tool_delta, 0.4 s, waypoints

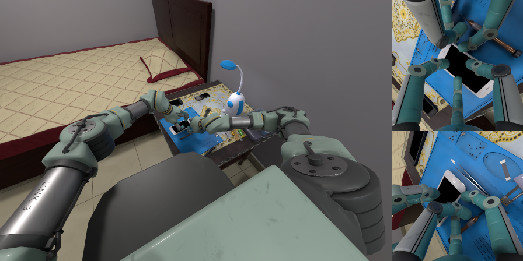R -29 575 493, -43 71 56, 43 71 -56, 15, tips 0 16 120, 14 7 147, -14 2 147. L -80 559 501, 36 89 27, 14 23 -96, 34, tips 0 25 146, 22 -12 147, -22 -12 147. Camera 598, 0 78 62, 100 0 0

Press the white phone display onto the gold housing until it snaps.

R500494486500500500532t500453525i518512499m482518499 L507496480500500500544t500526500i523487500m478486500
